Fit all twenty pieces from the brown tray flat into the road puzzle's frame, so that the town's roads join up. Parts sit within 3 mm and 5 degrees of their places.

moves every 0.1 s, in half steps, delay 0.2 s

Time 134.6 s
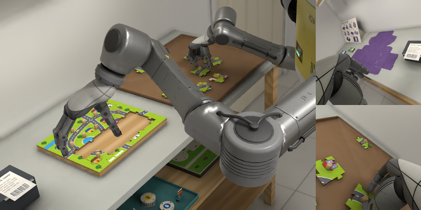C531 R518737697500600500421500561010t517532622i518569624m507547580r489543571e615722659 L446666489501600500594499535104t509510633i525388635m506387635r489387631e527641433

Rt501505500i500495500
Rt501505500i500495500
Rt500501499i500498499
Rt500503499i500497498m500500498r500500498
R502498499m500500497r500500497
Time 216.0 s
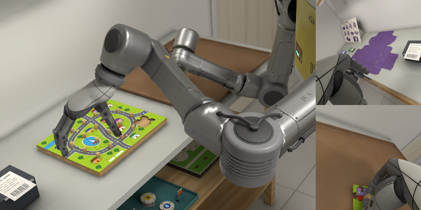C531 R499739679500600500490500600001t518539623i519564624m507547580r489544571e576732637 L446666489501600500594499535104t509510633i525388635m506387635r489387631e527641433

R499464496500466500500m500500497r500501497
R497462492500454500500e520492540
R494470480500448500500e522492538
R487476470500446500500e519494531
R483486465500448500500e518494526
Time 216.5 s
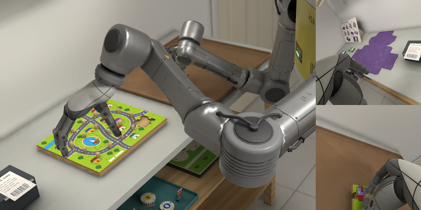C531 R498732678500600501466499594000t518539622i519563624m507547574r489545566e579731643 L446666489501600500594499535104t509510633i525388635m506387635r489387631e527641433

R482492464498448501500
R484496463498448501500
R483498461498448501500
R482498464498448501500
R482498464498448501500
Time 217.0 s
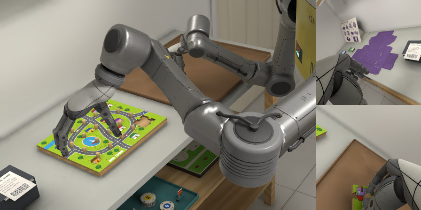C531 R494729669500600501425499566000t518539622i519563624m507547574r489545566e584729650 L446666489501600500594499535104t509510633i525388635m506387635r489387631e527641433

R483498461498448501500
R483498461498448501500
R481498462497448502500
R482498464497448502500
R482498464498448501500
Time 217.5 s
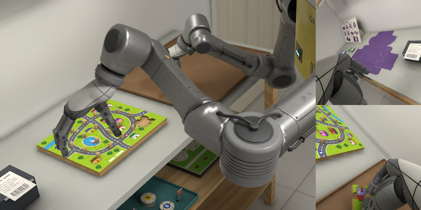C531 R488729658500600502402500522000t518539622i519563624m507547574r489545566e586725659 L446666489501600500594499535104t509510633i525388635m506387635r489387631e527641433

R481498462498448501500
R481498462498448501500
R482498464498448501500
R481498462498448501500
R481498462498448501500
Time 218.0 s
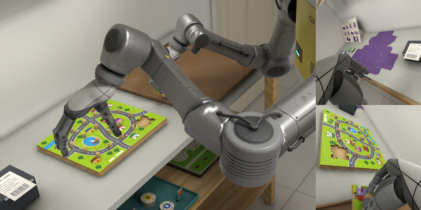C531 R483729648499600501404499473000t518539622i519563624m507547574r489545566e583720669 L446666489501600500594499535104t509510633i525388635m506387635r489387631e527641433

R482498464497448502500
R481496462497448499500
R481496462497448499500
R481498462498448501500e440476508
R481498462498448501500e437480500
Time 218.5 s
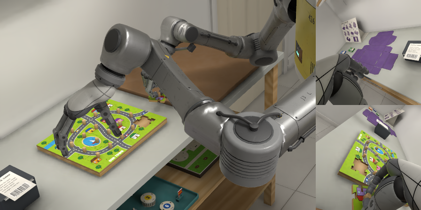C531 R478729637499600500428499430000t518539622i519563624m507547574r489545566e572712677 L446666489501600500594499535104t509510633i525388635m506387635r489387631e527641433

R481496462497448499500e433476498
R481496462497448499500e429474493
R481498462500448500500e428476487
R481498462500448500500e429476481
R483496461500448500500e427476475
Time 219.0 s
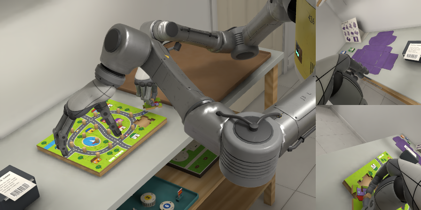C531 R472729627499600499471498404000t518539622i519563624m507547574r489545566e556706678 L446666489501600500594500535104t509510633i525388635m506387635r489387631e527641433

R483498461500450500500
R482502464500450500500
R484510467500454500500
R488518472500462500500
R493520483500474500500
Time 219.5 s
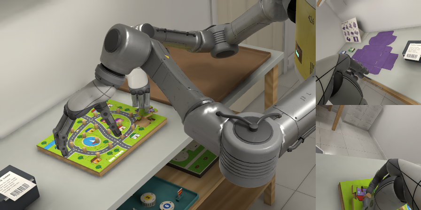C531 R467729617499600499520499402000t518539622i519563624m507547574r489545566e537699672 L446666489501600500594499535104t509510633i525388635m506387635r489387631e527641433

R498516494500488500500
R502508499498496501500
R503502501
hold
hold
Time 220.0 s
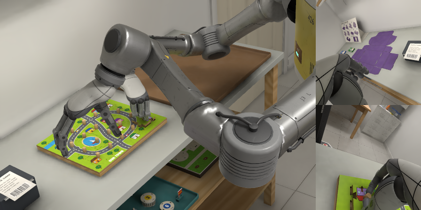C531 R465734613500600498540498408000t518539622i519563624m507547574r489545566e531698667 L446666489501600500594499535104t509510633i525388635m506387635r489387631e527641433

hold
hold
hold
R503498498
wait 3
R502498503499500498500
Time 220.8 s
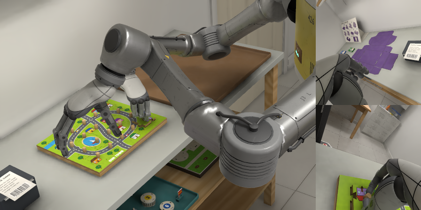C531 R465734612500600498540498408000t518539622i519563624m507547574r489545566e531698667 L446666489501600500594499535104t509510633i525388635m506387635r489387631e527641433

R502500506498502497500
hold
R503502501
R502506499
R502508499
hold
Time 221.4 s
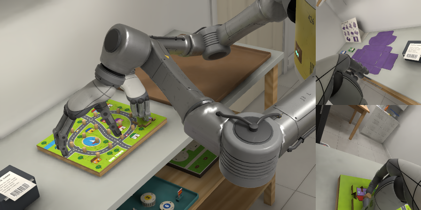C531 R465735613501600497539496408000t518539622i519563624m507547574r489545566e531698667 L446666489501600500594499535104t509510633i525388635m506387635r489387631e527641433

hold
hold
R501498502497500502500
R499496498495500503500
hold
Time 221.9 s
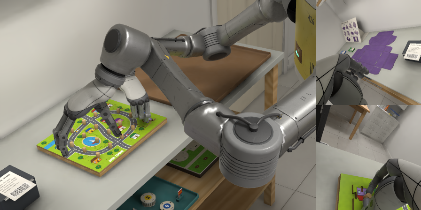C531 R465736613501600497539497408000t518539622i519563624m507547574r489545566e531698666 L446666489501600500594499535104t509510633i525388635m506387635r489387631e527641433

R502498499
R504500502
hold
hold
R503498501
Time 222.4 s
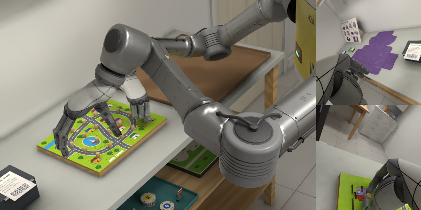C531 R465736613500600495539495408000t518539622i519563624m507547574r489545566e532699667 L446666489501600500594499535104t509510633i525388635m506387635r489387631e527641433

hold
hold
R503502501t500503500
R503504501t500501500i500499500
Rt500500499i500501500
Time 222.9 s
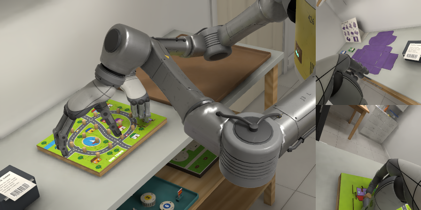C531 R465736613500600495539495408000t518539622i519563624m507547574r489545566e532699667 L446666489501600500594499535104t509510633i525388635m506387635r489387631e527641433

R503500501t500499500
Rt500499500i500501500
R502496499501502502500t500499500i500501500
R502482499501508502500t500497500i500503500
R503462501500518500500t499493500i499506500m500500502r500500502
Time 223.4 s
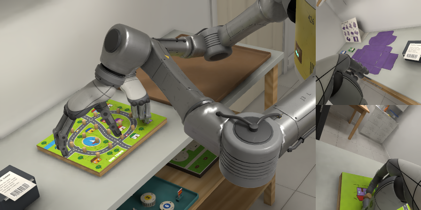C531 R465737613500600495539495408002t518538622i519565624m507547574r489545566e532699667 L446666489501600500594499535104t509510633i525388635m506387635r489387631e527641433

R506442501500530500500t498490500i498509500m500500504r500499504
R505426504502538499500t498489500i498510500m499500505r500499504
R508414512502542499500t498489500i498510500r500499503
R516412523502542499500e519490528
R527430547502542499500m500500501r500500501e538496537
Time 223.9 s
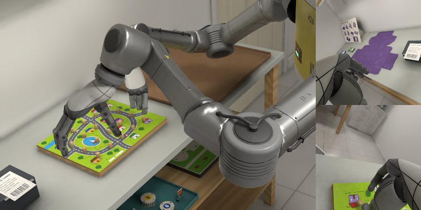C531 R465725614499600496519497402017t516528622i517575624m507547578r489544569e535698671 L446666489501600500594499535104t509510633i525388635m506387635r489387631e527641433

R538454566502542499500
R546478580501542497500i500500499
R549492585501542497500
R549498585502542499500
R549500585502542499500e589508531
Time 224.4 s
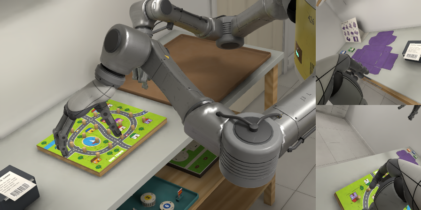C531 R473709628498600498478498402028t515520622i516581624m506547580r489543571e549697683 L446666489501600500594499535104t509510633i525388635m506387635r489387631e527641433

R549500585501542497500e586508523
R549500585501542497500e584504520
R549500585503538498500e579500516
R549498581503532498500e571498512
R540498565502520499500
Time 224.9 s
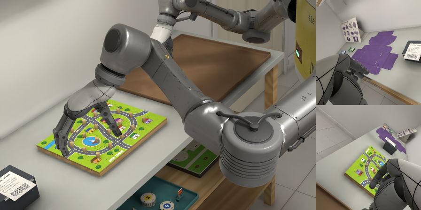C531 R486709651499600499441499419028t515520622i517581623m506547580r489543571e574698692 L446666489501600500594499535104t509510633i525388635m506387635r489387631e527641433

R526500545502510499500
R513500523
hold
hold
hold
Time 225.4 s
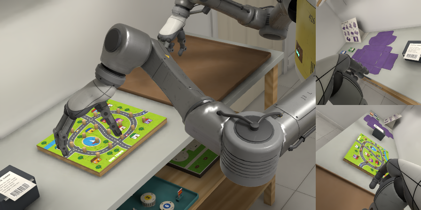C531 R494709667500600500428500430028t515520622i517581623m506547580r489543571e588697694 L446666489501600500594499535104t509510633i525388635m506387635r489387631e527641433

hold
hold
hold
hold
hold
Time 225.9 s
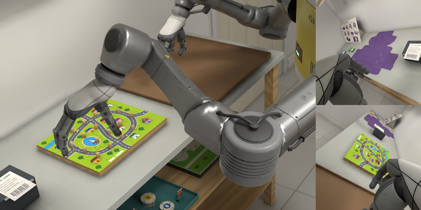C531 R495709667500600500428500430028t515520622i517581623m506547580r489543571e588697694 L446666489501600500594499535104t509510633i525388635m506387635r489387631e527641433

hold
hold
hold
hold
hold
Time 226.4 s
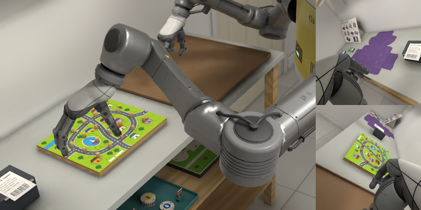C531 R494709667500600500428500430028t515520622i517581623m506547580r489543571e588697694 L446666489501600500594499535104t509510633i525388635m506387635r489387631e527641433

done
